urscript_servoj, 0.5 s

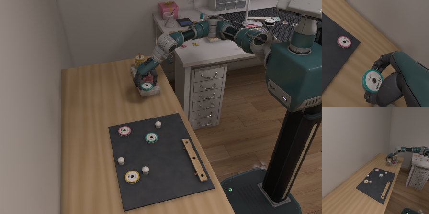R joints 52 81 -49 109 65 -62 34, 527 -372 150, 1 0 -100, 100 -7 1, 50, tips 15 14 124, 24 78 126, 6 79 125, -10 42 56, -22 42 51. Torso joints 656. Base. Camera 825 700 948, -25 -72 -64, -94 34 -3
servoj([0.9005, 1.4059, -0.8596, 1.9029, 1.1358, -1.0897, 0.5974])
rq_move(123)
set_thumb([0.015, 0.014, 0.124])
set_index([0.024, 0.078, 0.126])
set_middle([0.006, 0.079, 0.125])
set_ring([-0.010, 0.042, 0.056])
set_little([-0.022, 0.042, 0.051])
set_torso([0.656])
set_base([0.000, 0.000, 0.0000])

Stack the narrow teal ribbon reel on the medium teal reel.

servoj([0.8534, 1.5791, -0.8445, 1.7487, 1.3939, -0.9466, 0.2981])
rq_move(161)
set_thumb([0.015, 0.025, 0.123])
set_index([0.024, 0.074, 0.124])
set_middle([0.006, 0.073, 0.124])
set_ring([-0.011, 0.042, 0.056])
